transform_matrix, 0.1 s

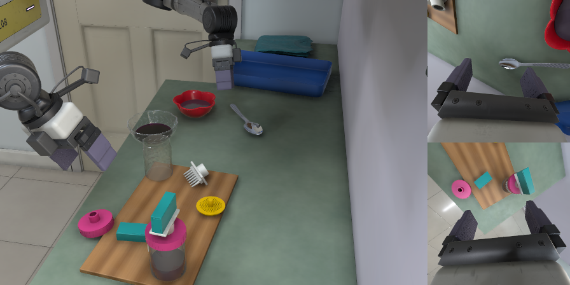R 407 -385 247, 42 21 -88, 87 -37 33, 94. L 556 167 142, 16 -37 -92, -7 92 -39, 94. Base. Camera 745 -1005 690, -16 84 -53, 98 18 -1
right matrix: 0.252 0.870 0.424 0.407 0.907 -0.365 0.211 -0.385 0.339 0.332 -0.880 0.247; gripper: 0.094
left matrix: -0.985 -0.071 0.159 0.556 -0.126 0.920 -0.371 0.167 -0.120 -0.385 -0.915 0.142; gripper: 0.094
base: 0.000 0.000 0.000

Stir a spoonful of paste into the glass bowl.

right matrix: 0.252 0.870 0.424 0.407 0.906 -0.365 0.211 -0.385 0.339 0.331 -0.881 0.247
left matrix: -0.901 -0.404 0.161 0.563 -0.434 0.820 -0.372 0.179 0.018 -0.405 -0.914 0.132
